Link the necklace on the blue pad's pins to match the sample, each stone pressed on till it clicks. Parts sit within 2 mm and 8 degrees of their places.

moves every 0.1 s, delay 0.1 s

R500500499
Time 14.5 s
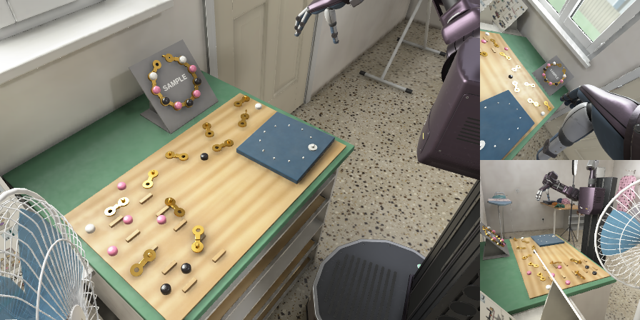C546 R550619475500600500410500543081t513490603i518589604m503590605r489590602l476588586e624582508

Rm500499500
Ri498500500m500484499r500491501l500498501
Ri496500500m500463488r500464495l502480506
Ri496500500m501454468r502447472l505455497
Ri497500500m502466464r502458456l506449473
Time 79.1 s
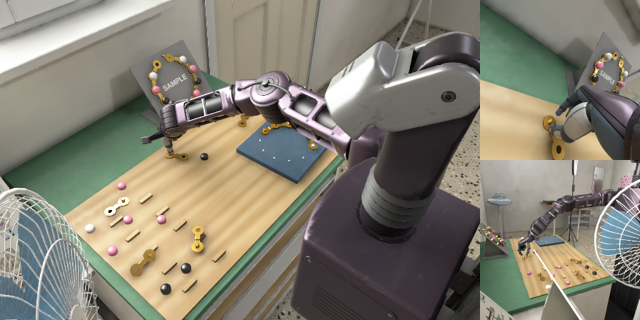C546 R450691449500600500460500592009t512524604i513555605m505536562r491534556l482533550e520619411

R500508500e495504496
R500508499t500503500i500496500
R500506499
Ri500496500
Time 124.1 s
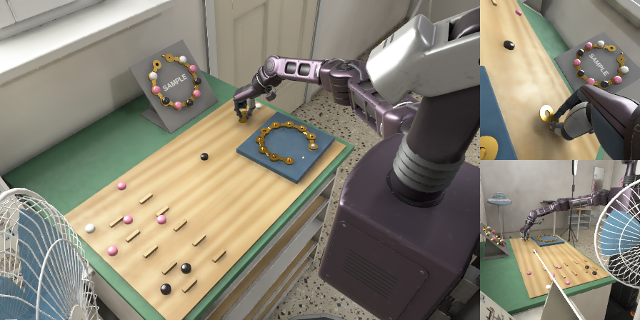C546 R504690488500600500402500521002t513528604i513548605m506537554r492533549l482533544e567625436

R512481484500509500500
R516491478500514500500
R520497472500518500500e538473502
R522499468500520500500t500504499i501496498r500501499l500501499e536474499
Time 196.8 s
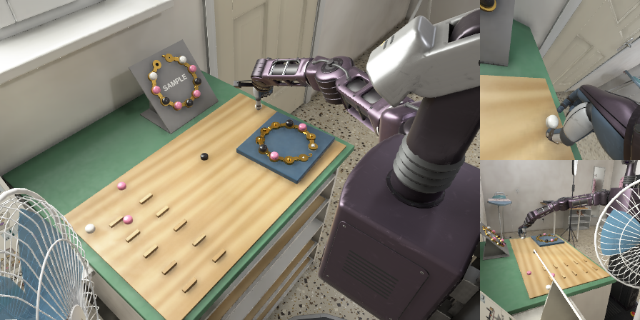C546 R516694506500600500505500600019t513518604i513561605m506537562r491534555l482533550e557625434

Rt500504500i500497500r500500501
Rt500504500i500497500r499500500
Rt500504500i500497500
Rt500505500i500497500
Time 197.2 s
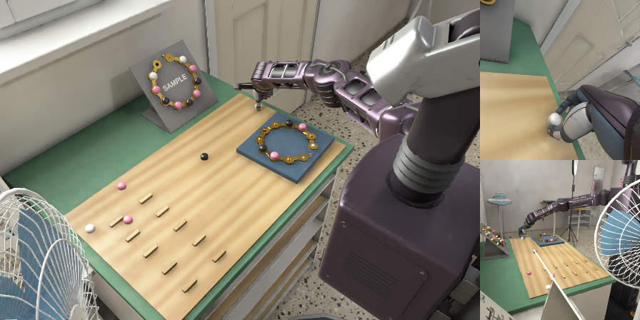C546 R517696506500600500506500600012t513523605i513557605m506537562r492534556l483533550e556626433

R500500499t500506500i500501500
Rt500505499i500498500
R500497499t501509497i501493498m500500498r500500498l500500499
R500491499t501512496i501488497m500500497l500500498
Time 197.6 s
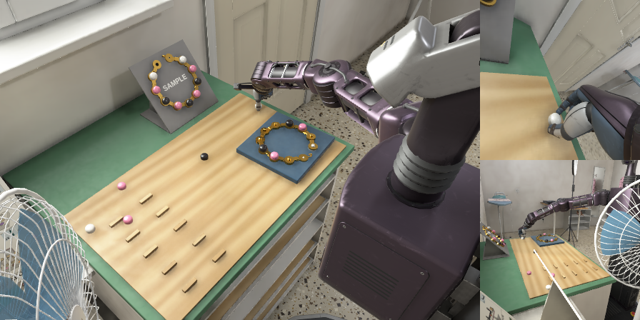C546 R517695506500600500506500600010t513524605i513557605m506537562r491534555l483533550e556626433

R500479499r500500497e509483506
R501468499i501488497m500500497l501500498e513476507
R501465498t501511497r500500498l501500498e514476507
R501473498m500500497r500500498e510482504
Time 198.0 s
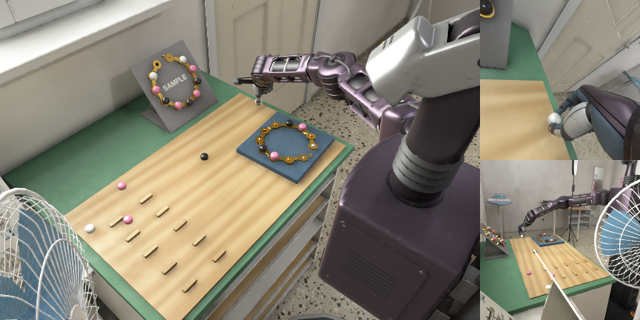C546 R517687506500600501506499600008t513526604i513555605m506537558r491534552l483533547e560619436

R500485498499500500500r500500498l500500498
R500493499
Rm500500498r500500498l500500498
hold
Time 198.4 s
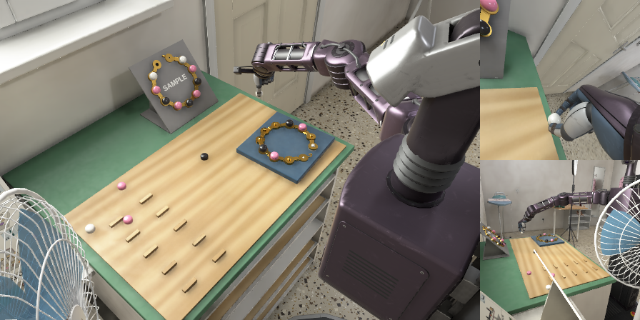C546 R517682506500600500506500600008t513526604i513555605m506537556r492533550l482533545e561616436

hold
Rt500511497m500501498r500501499l500501499 B500504500
B500516500
B501532500
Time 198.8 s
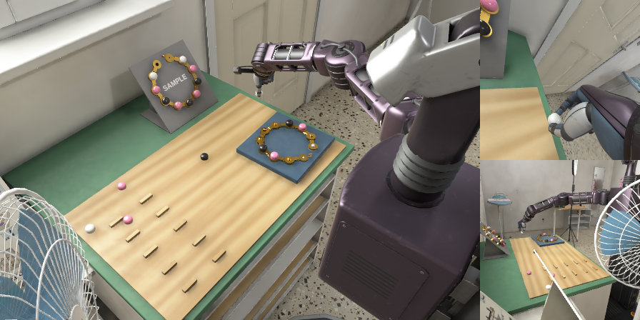C546 R516682505500600499506501600008t513526604i513555605m506537554r492534549l482533544e561616436

B501545501
Rr500501499l500501499 B501549501
B501545501
B501532500
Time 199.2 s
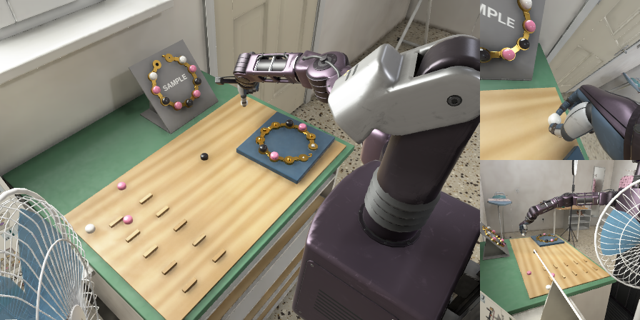C546 R503681490500600500505500600008t512526604i513555605m506538553r492535548l482534543e550616423

B500515500
Rr500501499
hold
hold
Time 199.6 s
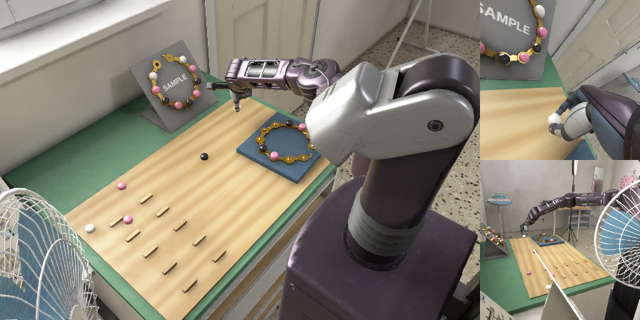C546 R500682487500600500505500600008t512526604i513555605m506538553r492535547l482535543e544616417

hold
hold
hold
hold
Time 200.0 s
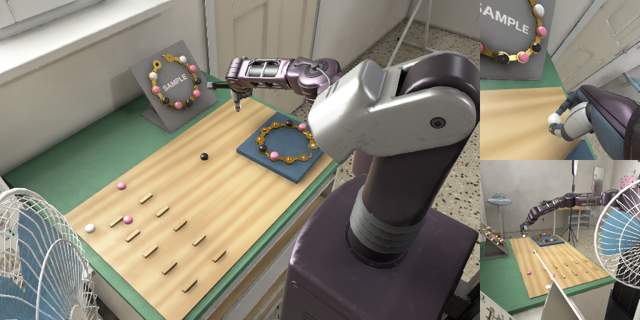C546 R499682487500600500505500600008t512526604i513555605m506538553r492536547l482535543e544616417

R505499497500502500500
R510499494500504500500
R520498489500508500500
R530499485500512500500
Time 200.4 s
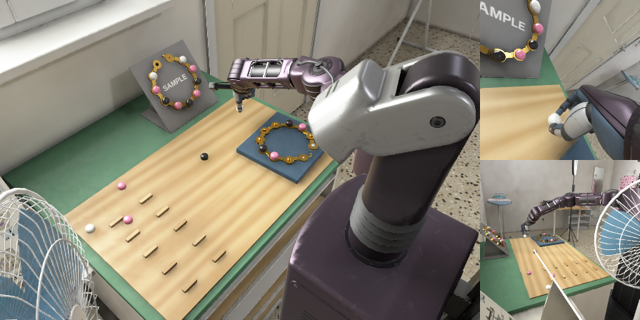C546 R502682486500600500509500600008t512526604i513555605m506538553r492536547l482535543e546615418

R539499482500516500500
R544499480500518500500
R545498479500519500500e537490500
R547499478500519500500
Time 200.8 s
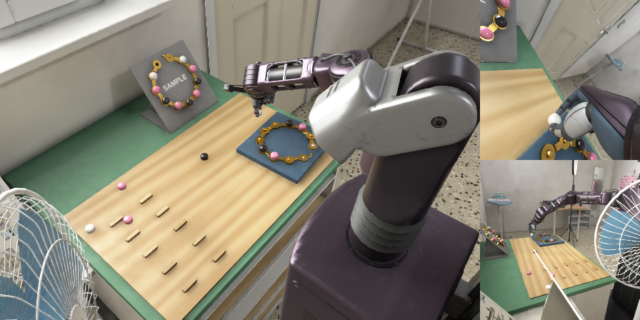C546 R517682479500600500530500595008t512526604i513555605m506538553r492536547l482535543e560612419

R546500478500519500500
R547500478499519499500
R547500478499520499500
R546500478499519500500
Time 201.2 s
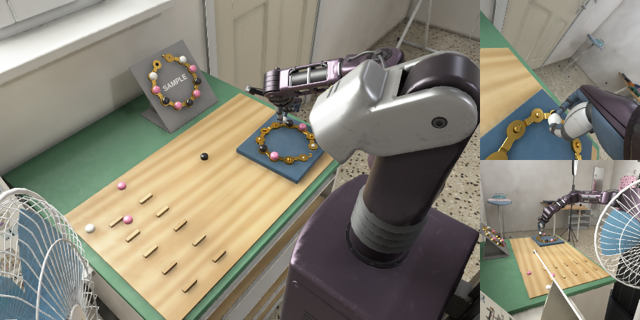C546 R538682470500600500556500583008t512526604i513555605m506538553r492536547l482535543e578610417

R542502480500518500500
R537504483500515500500
R526507487499511499500
R517508491499507499500e506497499
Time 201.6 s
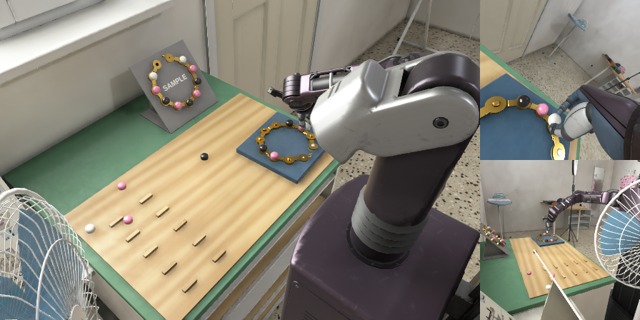C546 R552683463499600501572500570008t512526604i513555605m506538553r492536547l482535543e588611414

R507508496e498497501
R502507498500502500500
R500505499
R500503499
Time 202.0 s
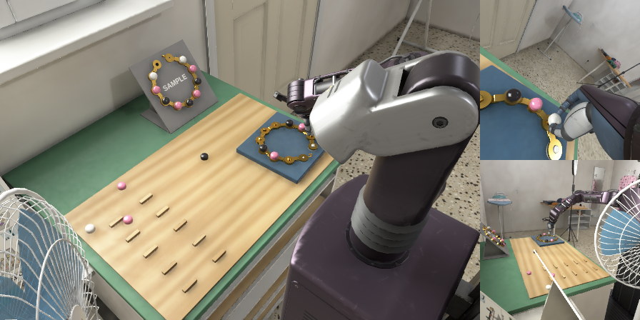C546 R554686462500600500574500567008t512526604i513555605m506538553r492536547l482535543e587610414

hold
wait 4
R499499500
hold
hold
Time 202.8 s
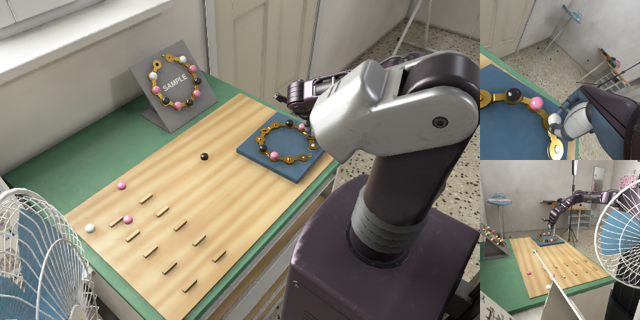C546 R554687463500600500574500567008t512526604i513555605m506538553r492536547l482535543e587611414

R500500499
Rt502511497
hold
hold
R500500500
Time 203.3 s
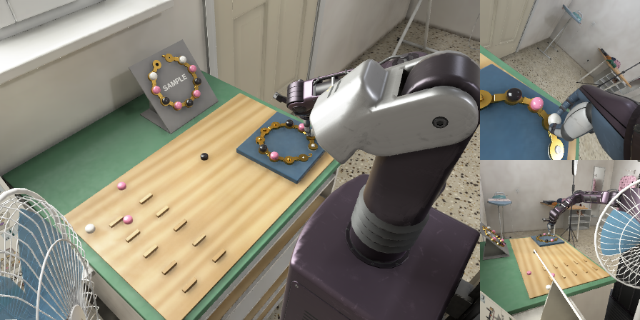C546 R554687463500600500574500567008t513526604i513555605m506538553r492536547l482535543e587611414

R500502500
R500504499
R500505499
R500505499
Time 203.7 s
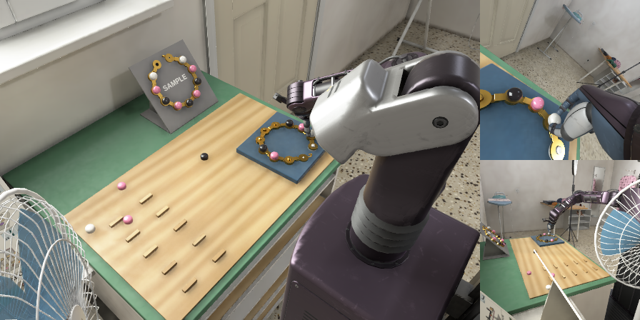C546 R554688463500600500574500567008t513526604i513555605m506538553r492536547l482535543e586611414

R500504499
R499504499
R499504499
R500504499
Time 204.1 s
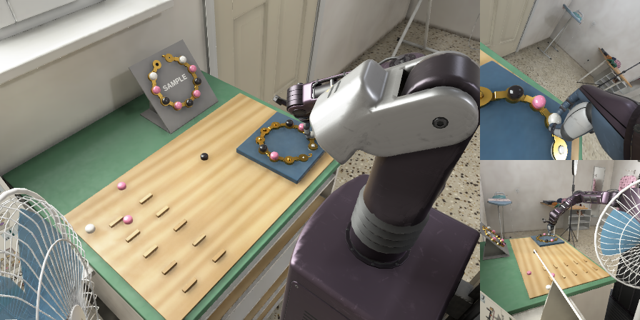C546 R554689463500600500574500567008t513525605i513555605m506538553r492536547l482535543e586611415

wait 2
R500501499t500508498i501491498
R500500499t500503499i500497499
R500496499t500499500i500501500
R499491499t500497500i500503500
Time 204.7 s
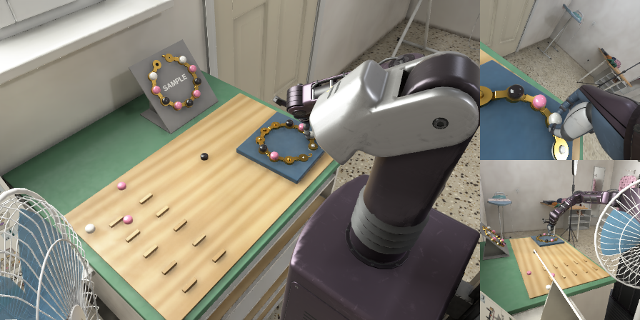C546 R554690463500600500574500567010t513524605i512556605m506538553r492536547l482535543e586611415

R496486497500498500500t500495500i500505500
R491485494500497500500t500493500i500506500m500499504r500500503l500500502
R480490488500494500500t500495500i500503500m500500505r500499503l500499502e495493503
R469496482500491500500m500500505r500498506l500498505
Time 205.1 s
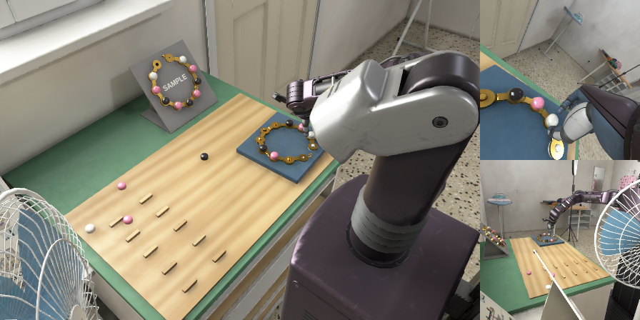C546 R552685461500600500572500569018t513519605i512561605m506537555r492536548l482535544e587610414

R458499476500487500500m499500505r500500504l500499502
R452500471500485500500r500500503l500500501
R448500469500484500500m500499503r500500502l501500501e464487508
R447499468500484500500e459487508
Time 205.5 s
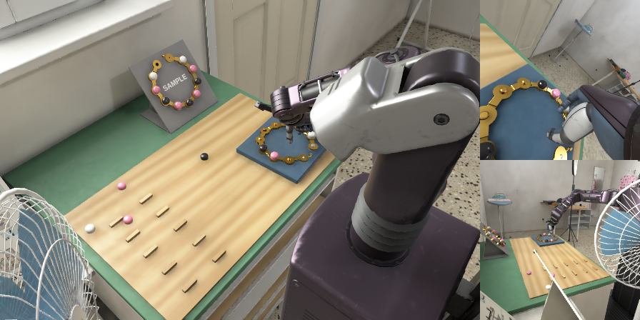C546 R538685453500600500561500579020t513517605i512562605m505537560r492535553l481533547e580608416

R446499468499484500500e458490506
R447499468499484500500r500500501l500500501e459494504
R447500468499484500500l500500501
R447500468500484500500l500500501
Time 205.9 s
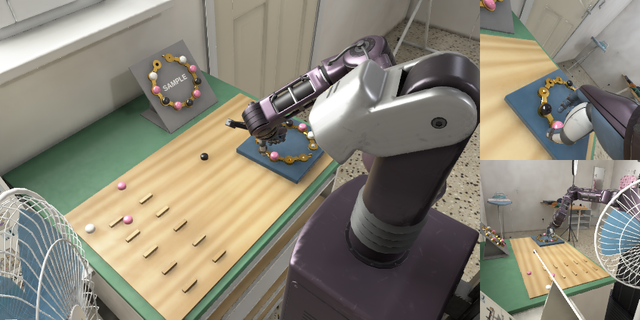C546 R517685441500600500543500590019t513517605i512562605m506536562r492534554l482533548e564604419

R446500468500484500500l500500502e453495496
R446499468500483500500e449491492
R446498468500483500500e453491490
R447499468499484501500e456498488
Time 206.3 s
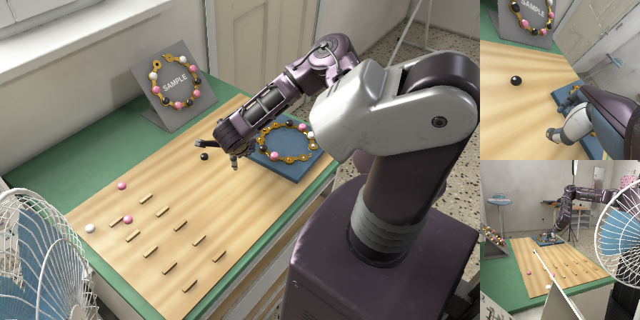C546 R497685429501600500522500598019t513517605i512562605m506536562r492534555l482533550e545602417

R448500468499484501500
R447500468500484501500
R447499468500483500500
R447499468500483500500e461504480
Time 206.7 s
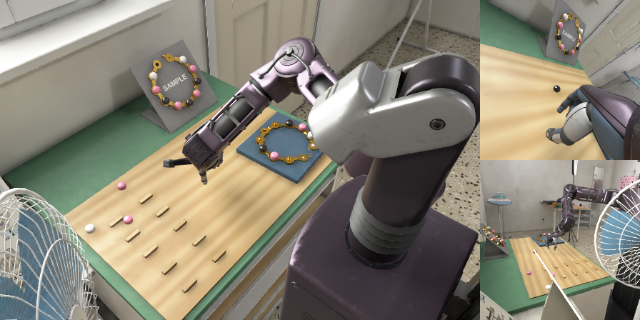C546 R473685415500600500497500600019t513517605i512562605m506536562r492534555l482533550e524603410

R448499469500484500500e463503478
R447499468500484501500e464505476
R447500468500484501500
R448501469500484501500
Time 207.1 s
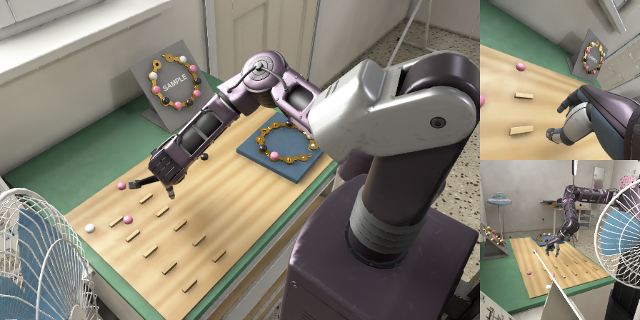C546 R455685405501600499478501598019t513517605i512562605m506536562r492534555l482533550e513605403

R453503471500485501500
R459506474500487501500
R470508482500490501500
R481510489500494501500
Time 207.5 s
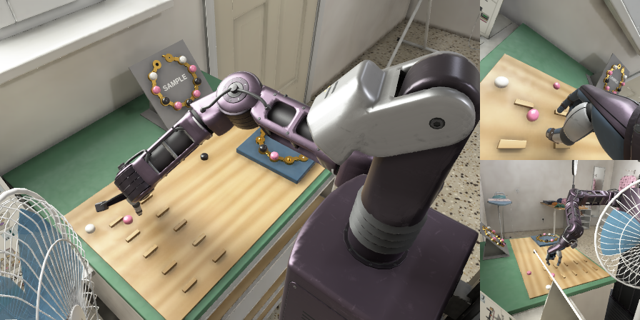C546 R436686393501600499459501591019t513517605i512562605m506536562r492534555l482533550e502610393

R492510495
R498510497
R500507499
R500504500
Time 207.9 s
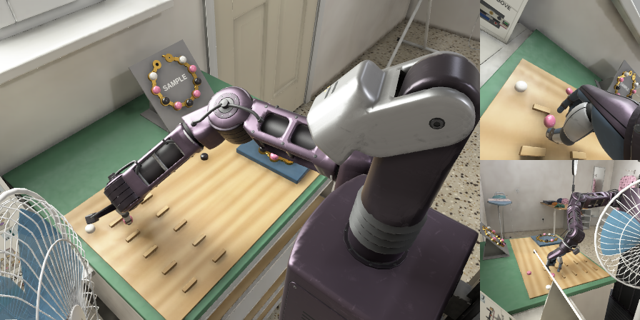C546 R431691390500600499454501589019t513517605i512562605m506536562r492534555l482533550e499615389

hold
hold
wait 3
R501500499
hold
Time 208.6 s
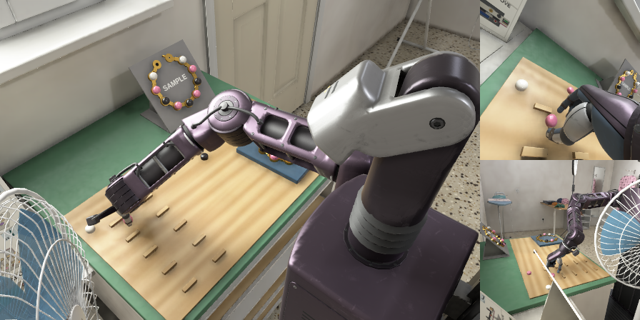C546 R431692390500600499454501589019t513517605i512562605m506536562r492534555l482533550e499615389

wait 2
R500502501501500500500
R499505503t500501500i500499500
R499508502t500506499i501495499l500500499
R499509500t500505500i500496500l501500500
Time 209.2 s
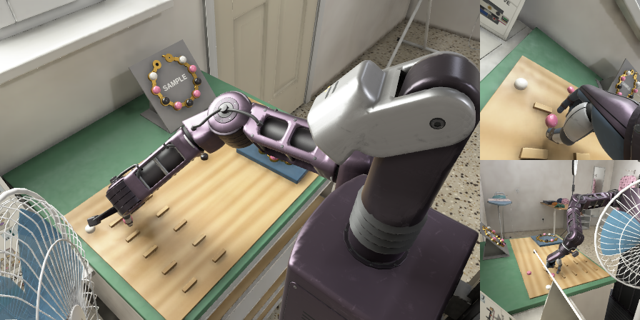C546 R431693391500600500454500589019t513518605i513561605m506536562r492534555l482533550e499616389

R500506499t500505500i500496500
R501504499t500503500i500497500
Rt500504500i500496500
Rt500504500i500498500
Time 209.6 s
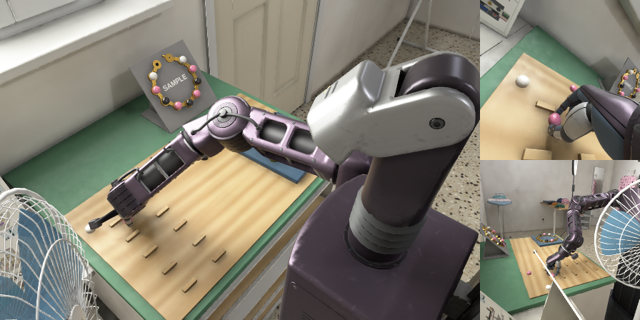C546 R431696392500600500454500589011t513523604i513556605m506536562r492534555l483533550e499618388

Rt500502500
Rt500506498i501494498m500500499r500500499l500500499
Rt501510497i502489497m500500497r500500497l500500498
R500496499t500511497
R500490499i501489497m500500497l500500498
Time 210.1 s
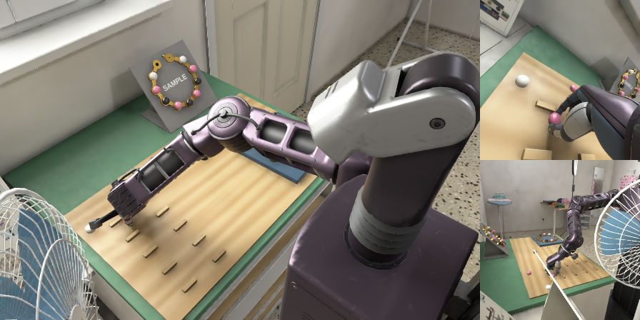C546 R431696392500600500454500589008t513525604i514555605m506536560r492534553l483533549e499618388

R502481501501499500500t501511497m500500497r499500498l500500498
R506472503500498500500r499500498
R513472510500496500500m500500497r500500498l500500498
R524480518500493500500
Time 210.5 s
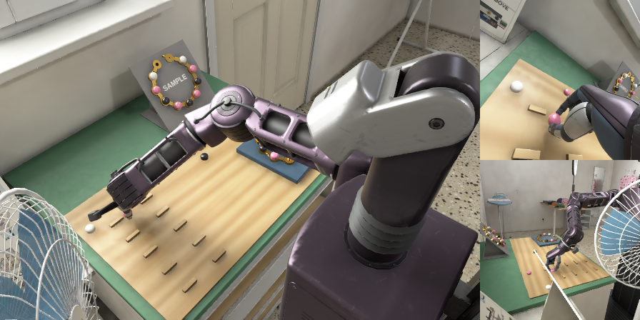C546 R432688393500600500453500588008t513525604i513554605m506536557r491534551l482533546e500614391

R534490527500489500500m500500497r500500498l500501498
R543496534500487500500e546487538
R548499537500485500500e553489537
R550500538500485500500m500501499r500501498l500501499e560498535
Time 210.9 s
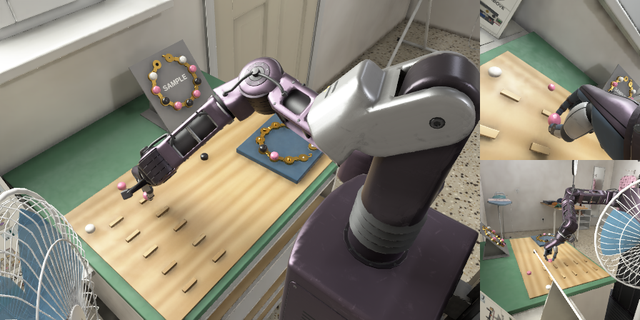C546 R446684404500600501440499580008t513525604i513554605m506536553r492534549l482534544e513607404

R549499538500485500500
R549500538500485499500e565503524
R549499538500485499500e565504518
R549500538500485500500e564505512
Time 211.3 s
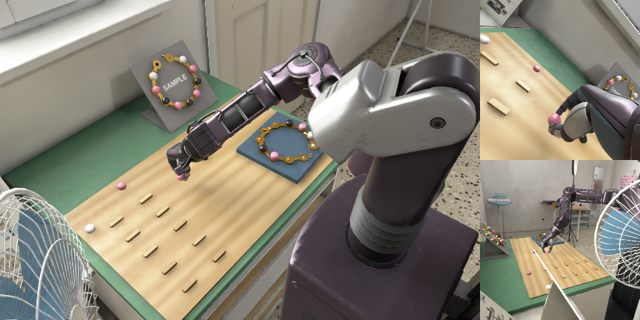C546 R465684419500600501425500566008t513525604i513554605m506537553r492535547l482535543e537607416

R548499538500485500500m500501500r500501499l500500499e560505507
R549499538500485500500
R549499538500485499500e550503497
R549500539500485499500e546507496
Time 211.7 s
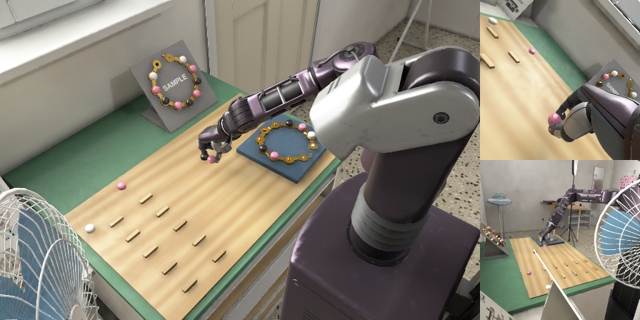C546 R484684435500600500413500549009t513525604i513554605m506538553r492536547l481535543e561608419

R548500539500485500500e541508494
R548500538500485500500
R545500536500485500500
R541501532500486500500
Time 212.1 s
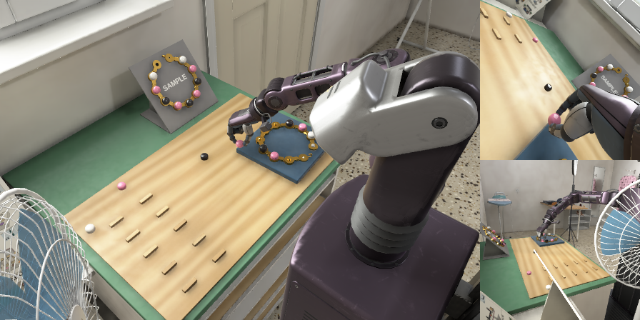C546 R503684450500600500405500532009t513525604i513554605m506538553r492536546l481535542e577611417

R532502525500489500500
R522503516501492500500
R512504509501495500500
R505504503
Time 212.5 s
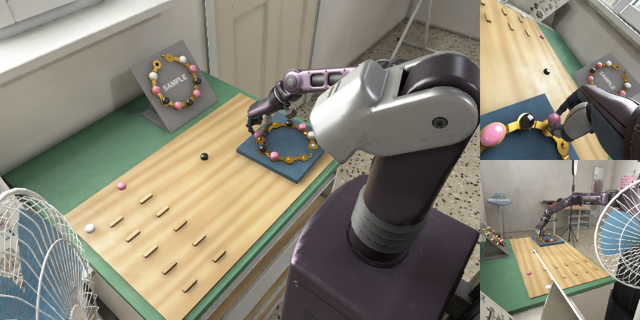C546 R515685460500600500402500519009t513525604i513554605m506538553r492536546l481535542e582615416

R501503500
R500502499
hold
hold
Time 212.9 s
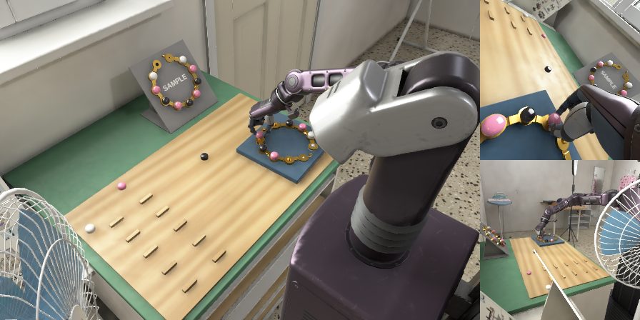C546 R516687461500600500402500518009t513525604i513554605m506538553r492536546l481535542e582616416

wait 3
R499499498
hold
hold
R499499499
hold
hold
R500500499
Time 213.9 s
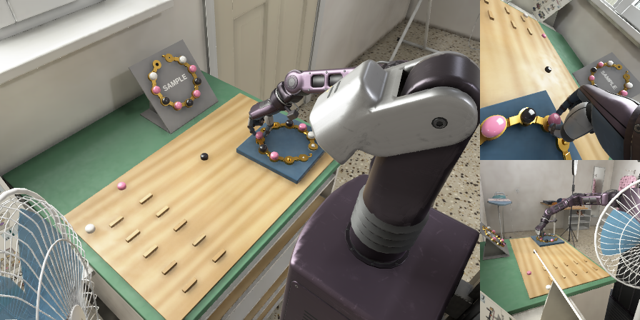C546 R515687460500600500402500518009t513525604i513554605m506538553r492536546l481535542e582616416

R501500498
R502502497
R501503498
R500504499
R500505499
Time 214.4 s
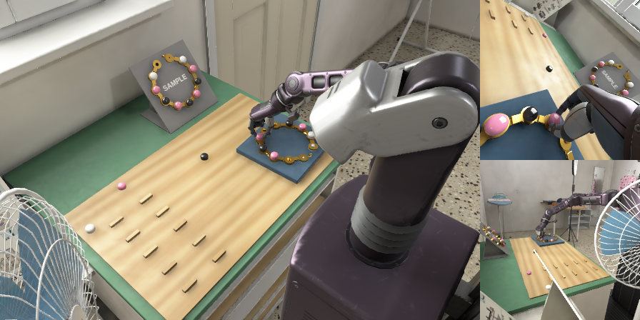C546 R516688460500600500402500517009t513525604i513554605m506538553r492536546l481535542e582616416

R500505499
R500505499
R499504499
hold
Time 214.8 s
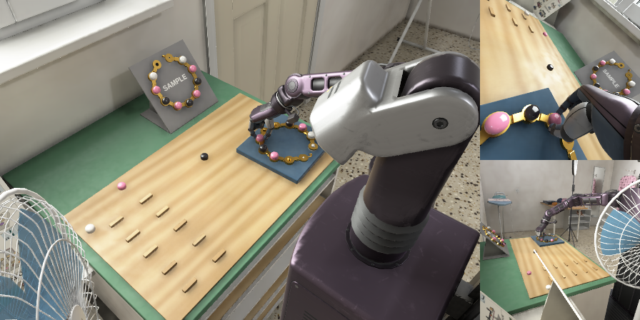C546 R516690460500600500402500518009t513525604i513554605m506538553r492536546l481535542e581617416

R500502499
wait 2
Rt501506499i501495499
R500499499t500499500i500499500
R500495499t500498500i500502500
R499491498t500496500i500504500
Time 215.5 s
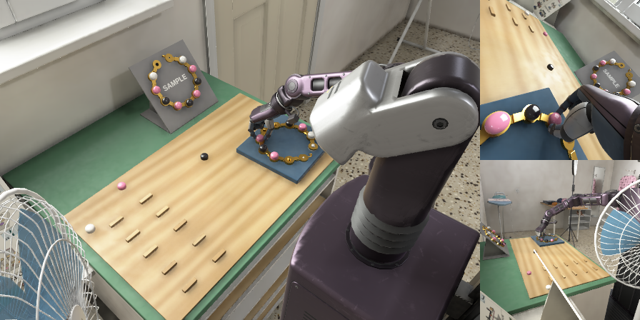C546 R516689460500600500402500518012t513523605i513556605m506538553r492536546l481535542e581617416

R496486496t500494500i500506500m500499502r500500501l500500501
R491485493i500504500m500499505r500499503l501498504
R482490486i500502500r500498506l500499503
R471495479i500501500m500500505r500499504l501499505e489493504
